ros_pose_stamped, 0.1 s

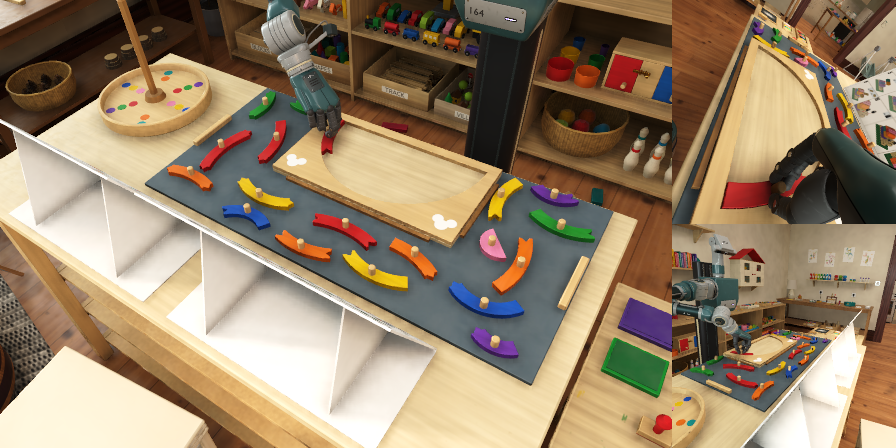R 413 -210 44, -4 3 -100, 36 93 1, 8, tips 14 32 125, 24 55 126, 6 55 125, -10 41 63, -21 39 57. Base. Camera 1186 395 780, -54 -42 -73, -57 82 -6
pose: {position: {x: 0.4132, y: -0.2104, z: 0.0437}, orientation: {x: -0.182, y: -0.983, z: -0.011, w: 0.022}}
gripper: {position: 0.0082}
thumb: {thumb_x: 0.0143, thumb_y: 0.0319, thumb_z: 0.1246}
index: {index_x: 0.0241, index_y: 0.0547, index_z: 0.1264}
middle: {middle_x: 0.0060, middle_y: 0.0555, middle_z: 0.1248}
ring: {ring_x: -0.0096, ring_y: 0.0409, ring_z: 0.0627}
little: {little_x: -0.0213, little_y: 0.0395, little_z: 0.0569}
base: {forward: 0.0000, left: 0.0000, turn_left: 0.000}

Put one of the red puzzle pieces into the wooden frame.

pose: {position: {x: 0.4136, y: -0.2102, z: 0.0510}, orientation: {x: -0.182, y: -0.983, z: -0.011, w: 0.022}}
gripper: {position: 0.0134}
thumb: {thumb_x: 0.0143, thumb_y: 0.0298, thumb_z: 0.1246}
index: {index_x: 0.0241, index_y: 0.0577, index_z: 0.1264}
middle: {middle_x: 0.0060, middle_y: 0.0585, middle_z: 0.1248}
ring: {ring_x: -0.0097, ring_y: 0.0406, ring_z: 0.0631}
little: {little_x: -0.0211, little_y: 0.0394, little_z: 0.0568}
base: {forward: 0.0000, left: 0.0001, turn_left: 0.000}
